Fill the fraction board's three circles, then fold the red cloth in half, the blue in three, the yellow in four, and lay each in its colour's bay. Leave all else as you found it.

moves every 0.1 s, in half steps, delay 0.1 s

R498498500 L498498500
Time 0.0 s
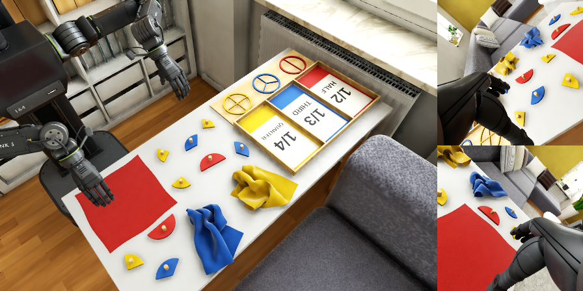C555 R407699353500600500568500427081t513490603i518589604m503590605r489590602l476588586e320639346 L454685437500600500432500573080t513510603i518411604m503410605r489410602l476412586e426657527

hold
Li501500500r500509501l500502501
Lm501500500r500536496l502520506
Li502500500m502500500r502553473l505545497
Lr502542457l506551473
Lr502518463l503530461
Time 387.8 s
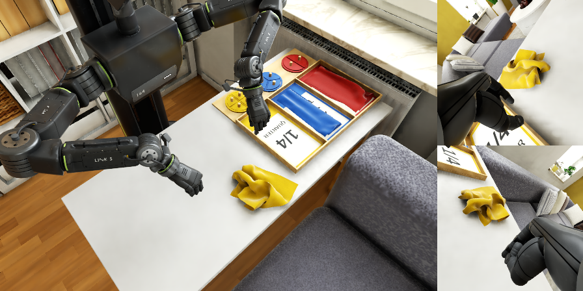C555 R474705355500600500596500471000t517537568i515539604m505537563r492534556l481532550e378648351 L522706410500600500469500595014t513479605i513442606m506463562r492466556l482468550e539641501

hold
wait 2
Li500499500
Lt499505500i500493501m499500507
Lt499516501i500482501m498493524
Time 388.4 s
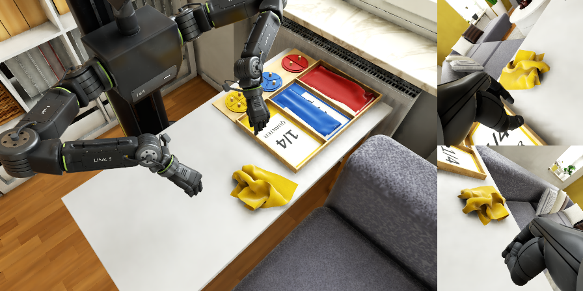C555 R473705355500600500596500471000t517537568i515539604m505537563r492534556l481532550e378648351 L522706410500600500469500595014t513479605i513442606m506463562r492466556l482468550e539641501

Lt500525499i503475499m498471538
Lt500525498i505480498m499453533
Li505487498m500456517
Lt500508498i504494498m502476502
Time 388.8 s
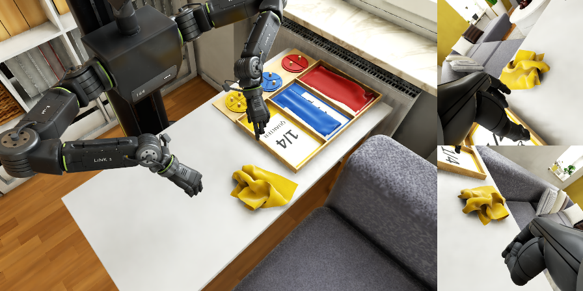C555 R473705355500600500596500471000t517537568i515539604m505537563r492534556l481532550e378648351 L522706410500600500469500595063t513503605i516417606m503437602r492466556l482468550e539641501

Li503497499m502490499
hold
hold
Rt500501503i499505502m500500501
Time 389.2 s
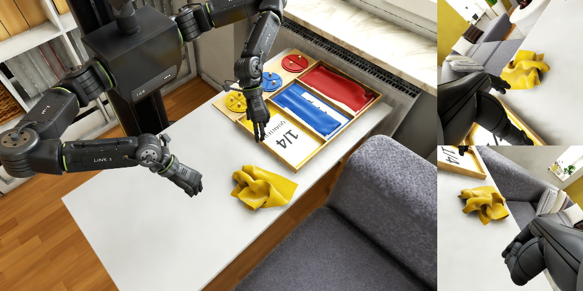C555 R473705355500600500596500471000t517537568i515539604m505537563r492534556l481532550e378648351 L522706410500600500469500595080t512511603i520411604m505411605r492466556l482468550e539641501

Rt499498517i499515504m499501513
Rt497482533i501534503m499513531
Rt496458531i504541499m500540538l501500500
Rt497456517i505532497m501549527
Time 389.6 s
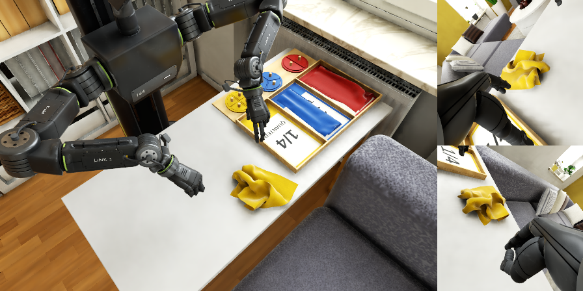C555 R473705355500600500596500471013t515528595i514564608m504543587r492534556l481532550e378648351 L522706410500600500469500595080t512511603i520411604m505411605r492466556l482468550e539641501

Ri505518497m501534510
Rm501518500
hold
hold
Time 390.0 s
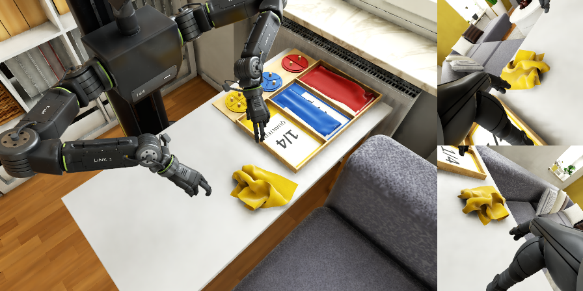C555 R473705355500600500596500471081t513491604i520588605m505587605r492534556l482532550e378648351 L522706410500600500469500595080t512511603i520411604m505411605r492466556l482468550e539641501

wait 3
R502500502t500507501i500496500m500496500 L500500498t500492501i500508501m500504500
R506500503498500498500t500508501i500495500m500494500 L503500494498500500500t500490501i500509501m500506500
R511500504499502496500t500507500i500496500m500494500 L506500487496500499500i500508501m500506501
R519502505497502493500t500505500i500500499m500494500 L509502481494500497500t500493500i500506500m500506500
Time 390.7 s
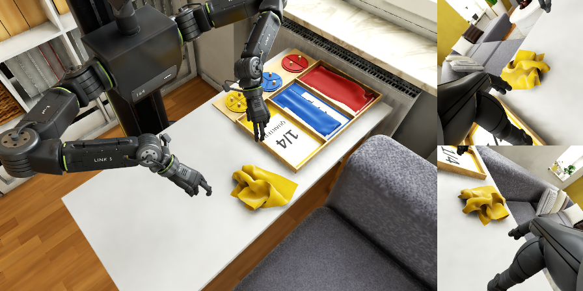C555 R474705355500600500596500471076t513496604i520582606m505586605r492534556l482532550e378648351 L522706409500600499469501595075t513504604i520418605m505415605r492466556l482468550e539641501

R523502508497502491500t499505500i500502498m500494500 L510502475492500497500t500493500i500506500m500505500
R527504509497502491500t499506500i500503498m500494500 L511502472491500496500t500493500i500505500m500505500
R529502509497504491500t500506500i500504498m500494500 L514502470491500496500t500493500i500506500m500505500
R529502507497504491500t500505500i501506498m500495500 L514502468491500496500t500494500i500506500m500505500
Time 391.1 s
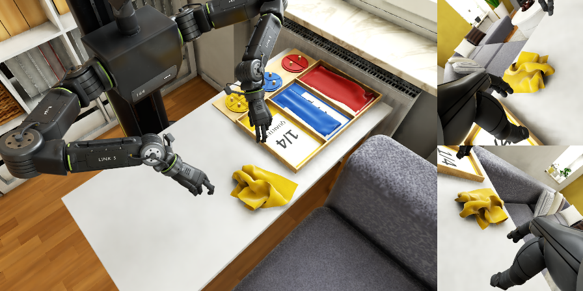C555 R477706356504600499595496470064t512502604i519579607m505578605r492534556l482532550e380648351 L524706406501600496469504595059t513495604i520425605m505421605r492466556l482468550e540642499

R529502507495504491500t500505500i501508498m500495500 L514504470491500496500t500495500i500505500m500505500
R529504509496502489500t500505500m500495500 L514502468490500498500t500495500i500505500m500505500
R529504509496502489500t500505500m500495500 L514502468490500498500t500496500i500505500m500505500
R529504509498502489500t500504500m500495500 L516502468490500498500t500496500i500505500m500505500
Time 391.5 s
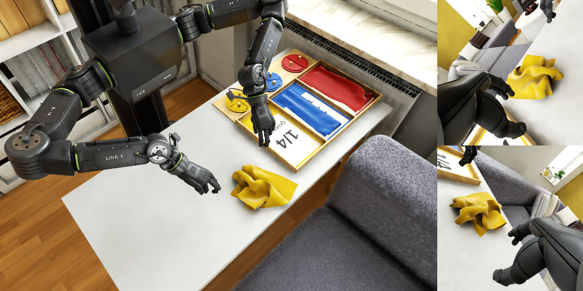C555 R482706357508600497594491468057t512509604i520585606m505572605r492534556l482532550e384649350 L526707401503600492469509595046t513489604i520432605m505428605r492466556l482468550e540643496

R529504509497504491500t500504500m500495500 L515502470491500496500t500497500i500505500m500505500
R529504507497504491500t500503500m500495500 L515502470491500496500t500497500i500505500m500505500e502508480
R529502509495504491500t500503500m500496500 L514504470491500496500t500497500i500505500m500505500e500510476
R529504509496502489500t500503500m500496500 L514502468489500496500t500497500i500505500m500505500e500508478
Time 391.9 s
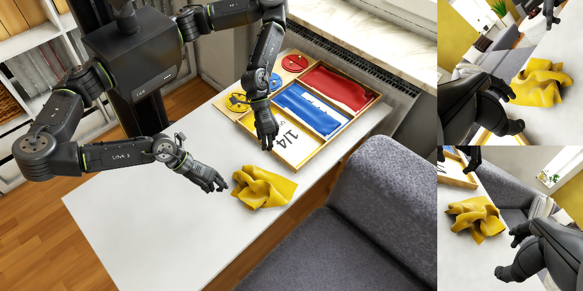C555 R487707358513599495593486466050t513513604i520587605m505565605r492534556l482532550e387650350 L528708396504599487470514594036t513485604i520438605m505434605r492466556l482468550e540645493

R529502507496502489500m500496500 L514504468491500496500t500497500i500505500m500505500
R529502507498504489500t500503500m500496500 L514502470491500496500t500497500i500505500m500505500
R529504507497504491500m500496500 L514502470491500496500t500496500i500505500m500505500
R527504509497504491500t500503500m500496500e528506501 L514502470491500496500i500505500m500505500
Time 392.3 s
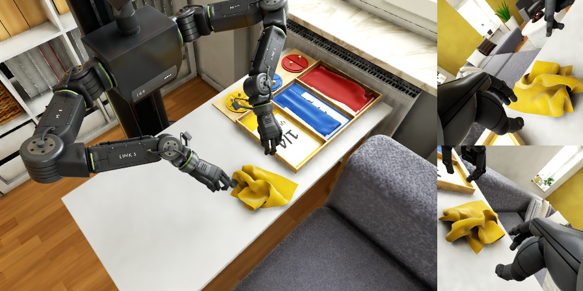C555 R491708359518598493592481465045t513516604i520587605m505560605r492534556l482532550e391652349 L531708390506598482470519594026t513481604i520445605m505440605r492466556l482468550e540646490

R527504509495502491500m500496500 L514504470491500496500t500496500i500505500m500505500
R529506509495502491500t500503500m500496500 L514504470491500496500t500496500i500505500m500505500
R529508509497502493500m500496500 L511508472t500496500m500505500
R529512509t500503500m500496500 L511512473494500499500t500496500m500505500
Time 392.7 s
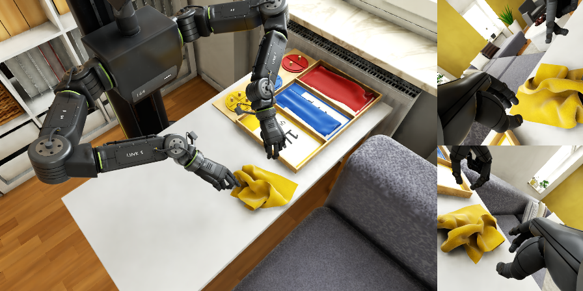C555 R496708360522597491590477464039t513519604i520587605m505555605r492534556l482532550e395653349 L533709385507597478470523593015t513477604i520451605m505447605r492466556l482468550e541648487

R528514511t500503500m500496500 L508514477t500496500m500505500
R528518511m500496500 L506516479t500496500
R527518511t500503500m500496500 L504518478t500496500
R525518510500500498500t500503500 L505516481t500498499i499502499m500501499
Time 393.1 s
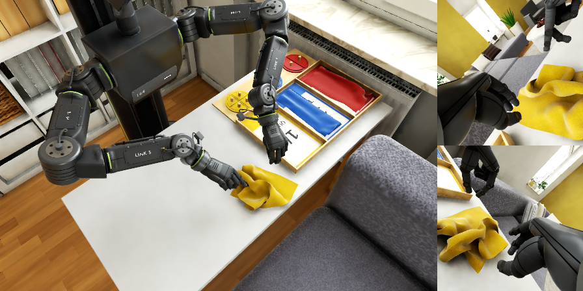C555 R500710361523597491590475464034t513522604i520587605m505551605r492534556l482532550e400656350 L535711382508597476470525592007t513473604i520453605m505452605r492466556l482468550e541651484

R519514509t500503500 L503514484t500494498i499504499m500503498r500500498l500499499
R515510507 L502510490t500499500i499500500m500501500r499500500l500499500
Rt500502500 Lt500497500i500501500m500501500r500500499
Rt500503500 L500502498t501494498i500502499m500503499r500500498l500500498
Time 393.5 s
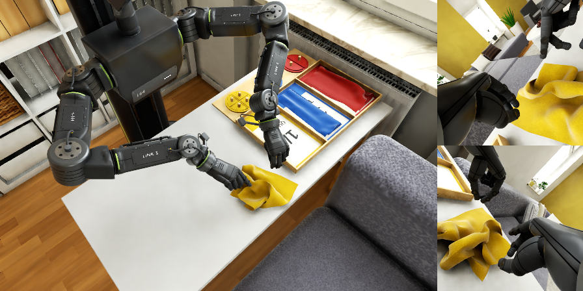C555 R504713362524597491590475464029t513526604i520587605m505547605r492534556l482532550e404658350 L535713379508597475471526592000t513468603i519455605m505455604r492466555l482467549e540652481

Lt501491497i500504498m500504498
Rt500503500 Lt499503501i501498501m500497501r500500501l500500501
Rt499503500 Ll500500501
Rt500500499i500499500m500499500 Ll500500501
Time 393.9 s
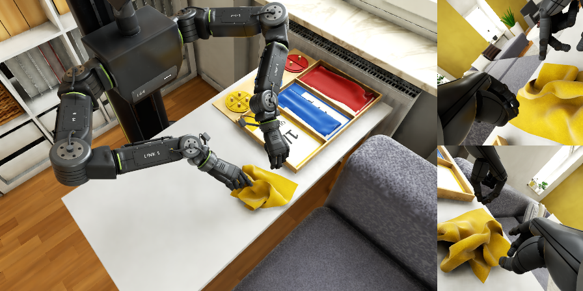C555 R505714362524597491590474464026t513529604i520587605m505547605r492534556l482532550e404658350 L536714378508597475471526592000t513464603i520456604m505456604r492466553l482467548e540653481

Rt500504498i499497501m500497499r500500498l500501499 Lr500500501l500500501
Rt500502500i500496500m500500501r500500499
Rt500500501i500496500m500501501
R496500499t500500501r500500501l500500501
Ri500497500
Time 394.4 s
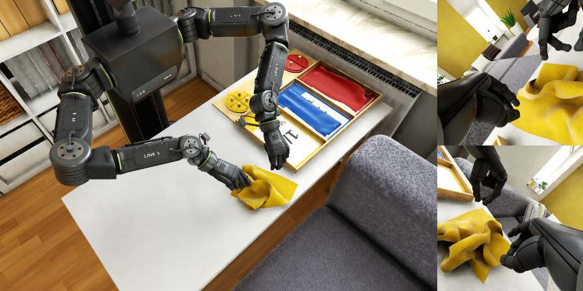C555 R505714362524597491590474464020t513532604i520582606m505546605r492534555l482533549e404658350 L536714378508597475471526592002t512468604i520454605m505453605r492466555l482467550e540653481

Ri500496500
Ri500496500
Ri500496500
Ri500496500
Ri500496500
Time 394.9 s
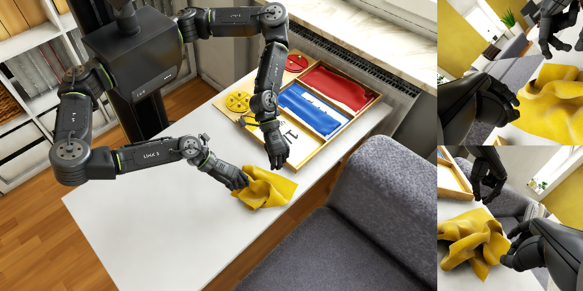C555 R505714362524597491590474464017t513532604i520575606m505547606r492534556l482533550e404658350 L536714378508597475471526592003t512468604i520454605m505453605r492466556l482467550e540653481

Ri500496500
Ri500496500
Ri500496500
Ri500496500
Ri500496500
Ri500495500
Ri500495500
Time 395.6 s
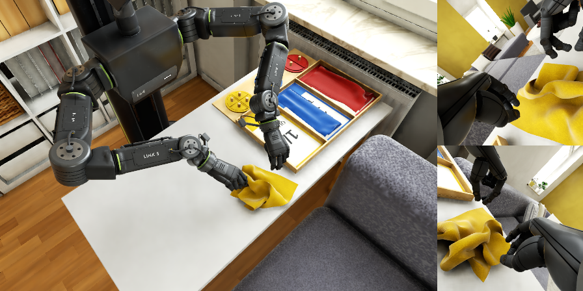C555 R505714362524597491590474464013t513532604i520568606m505547606r492534556l482533550e404658350 L536714378508597475471526592003t512468604i520454605m505453605r492466556l482467550e540653481

Ri500494500
Ri500494500
Ri500494500
Ri500494500
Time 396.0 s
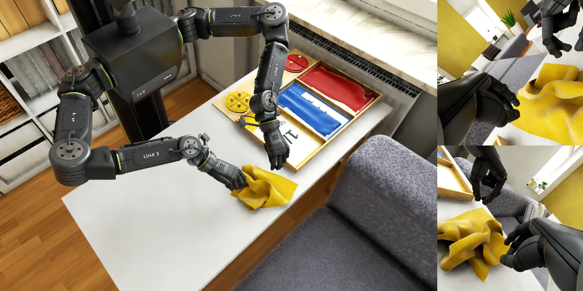C555 R505714362524597491590474464009t513532604i520560606m505547606r492534556l482533550e404658350 L536714378508597475471526592003t512468604i520454605m505453605r492466556l482467550e540653481

Ri500494500
Ri500494500 L498500502
R500500502i500494499 L498502502
R500504502i500497500 L498508502
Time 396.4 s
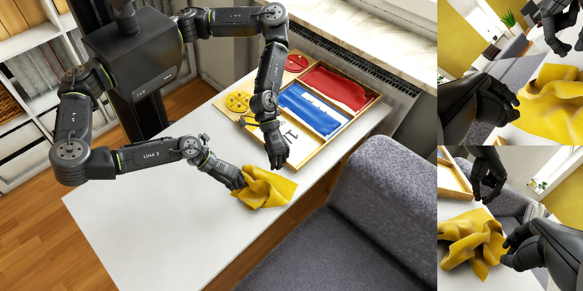C555 R505714362524597491590474464005t513532604i520553606m505547606r492534556l482533550e404658350 L536714378508597475471526592003t512468604i520454605m505453605r492466556l482467550e540653481

R500510502t500499500i500499500 L498512500
R500514502498500500500i500497500 L498516500
R500516502 L498518500
R500518502 L498520500
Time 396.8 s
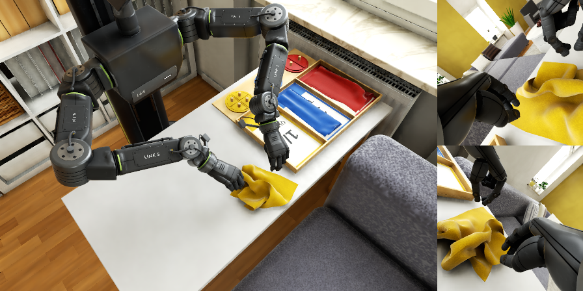C555 R505715362524597491590474464004t513532604i520549606m505547606r492534556l482533550e404659350 L536716378508597475471526592003t512468604i520454605m505453605r492466556l482467550e540654480

R500518502 L496522499e499510492
R500518502 L496522499
R500516502 L496520499500498498500
R498514502 L498518502
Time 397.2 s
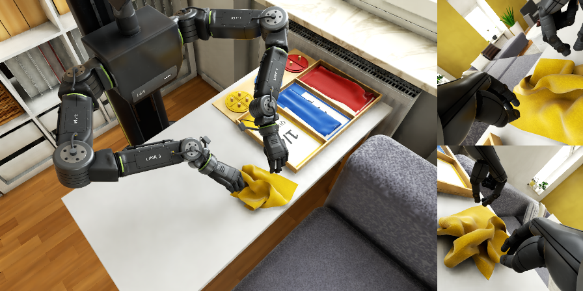C555 R505718362524597490590474464003t513531604i520547605m505547606r492534556l482533550e405661350 L535718378508597475470526592003t512468604i520454605m505453605r492466556l482467550e540656479

R498510502 L498514502
L498508502500500500500
hold
hold
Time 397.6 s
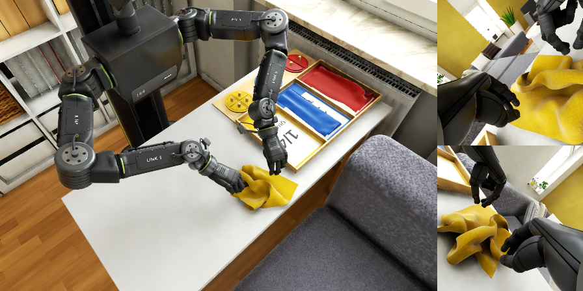C555 R505720362524597490590474464003t513531604i520547605m505547606r492534556l482533550e405662350 L535721378509597476470526592003t512468604i520454605m505453605r492466556l482467550e540658479

hold
R500502500 L500500502
R500504500 L500502502
R500508500 L500506502
R502512502 L498510500
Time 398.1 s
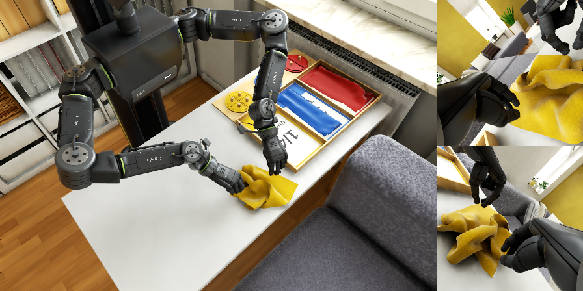C555 R505720362524597490590474464003t513531604i520547605m505547606r492534556l482533550e405663350 L535722378508597476470526592003t512468604i520454605m505453605r492466556l482467550e540658479

R502518502 L498514500
R502520502e508508501 L498516500
R502522500 L500516502
R502522500 L500516502
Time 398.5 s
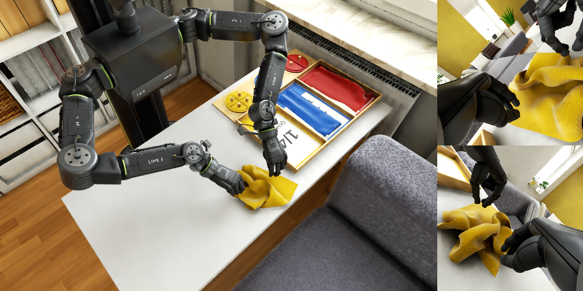C555 R505723363524597490590474464003t513531604i520547605m505547606r492534556l482533550e406664350 L535724378508597476470526592003t512468604i520454605m505453605r492466556l482467550e540659478

R502520500 L498516502
R502520500 L498516502
R500516500 L498512502
L498508502
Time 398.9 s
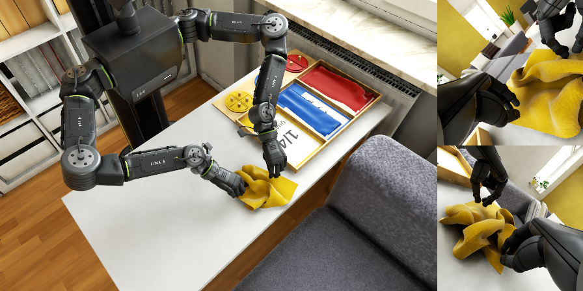C555 R506726362524597490590474464003t513531604i520547605m505547606r492534556l482533550e407666351 L535726378508597476470526592003t512468604i520454605m505453605r492466556l482467550e540661478

R500506502
hold
hold
hold
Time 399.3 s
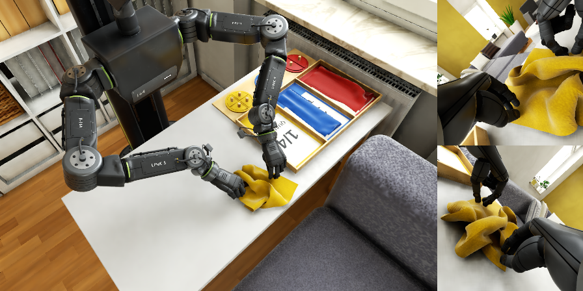C555 R506728362524597490590474464003t513531604i520547605m505547606r492534556l482533550e407667351 L535728378508597476470526592003t512468604i520454605m505453605r492466556l482467550e540662478

L500500502
L500502502
hold
L500504500
L498504500
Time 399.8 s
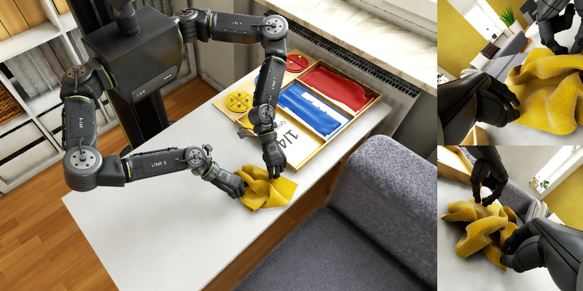C555 R506728362524597490590474464003t513531604i520547605m505547606r492534556l482533550e407667351 L535728378508597476470526592002t512468604i520454605m505453605r492466556l482467550e540663478

L498506500
hold
L500504502t501501501
L500502502
hold
hold
Lt501503501
hold
Lt501504501
hold
Lt501505501
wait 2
R498500500 Lt501505502
hold
R498502500
R500504500 Lt501506501
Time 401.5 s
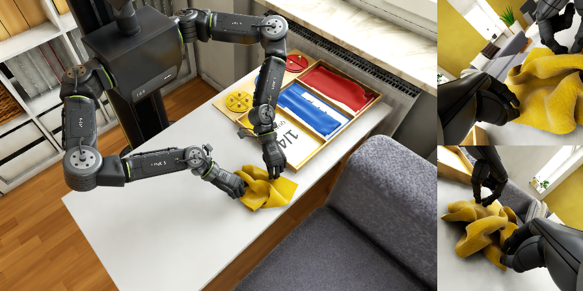C555 R506728362524597490590474464003t513531604i520547605m505547606r492534556l482533550e407667351 L535728378508597475470526592001t513467605i520454605m505453605r492466556l482467550e540663478

R500504502
R500506502
Lt501506502
R498504500
R496502499t500499501 Lt501506502
R494502499
R490502498t499498501 Lt501507501
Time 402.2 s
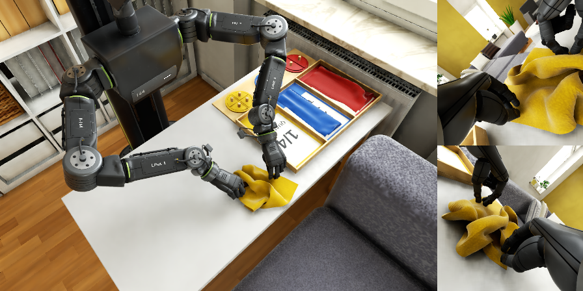C555 R506728362524597490590474464001t513533604i520547605m505547606r492534556l482533550e407667351 L535728378508597475470526592002t513467605i520454605m505453605r492466556l482467550e540663478

R485502495t499497501
R479502494t499496501 Lt500507501
R475502493t499495501 L498502502
R475502493
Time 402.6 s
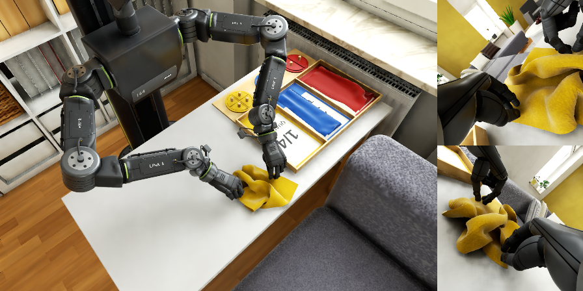C555 R504728362524597490590474464000t513534604i520547605m505547606r492534556l482533550e405668350 L535728378508597475470526592002t513468604i520454605m505453605r492466556l482467550e540663478

R475502493t499494501
R475504493
R474504495t498494502
R473504493
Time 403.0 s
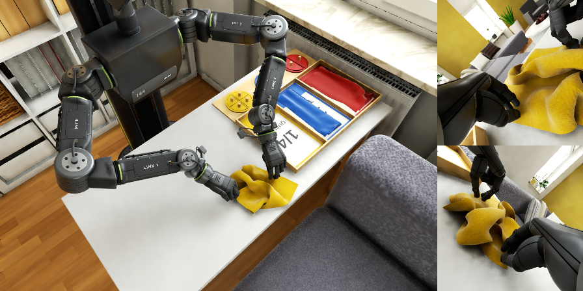C555 R501728361524597490590474464001t513533604i520547605m505547606r492534556l482533550e401668350 L535728378508597475470526592003t513469604i520454605m505453605r492466556l482467550e540663478

R473502493t498494502
R473504493t498493502
R473504493
R473504493t499493501
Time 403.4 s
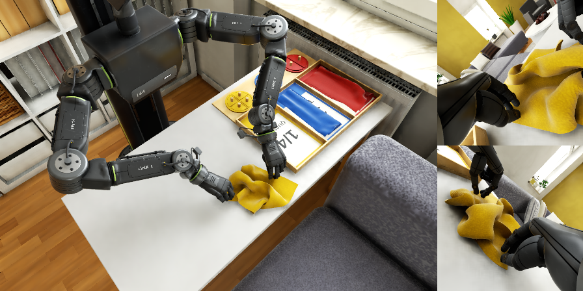C555 R497728360524596490589474464001t512533605i520547605m505547606r492534556l482533550e397668349 L535728378508597475470526592003t513469604i520454605m505453605r492466556l482467550e540663478

R473504493t499492501
R475504493
R475504493
R473504493 Lt500505502
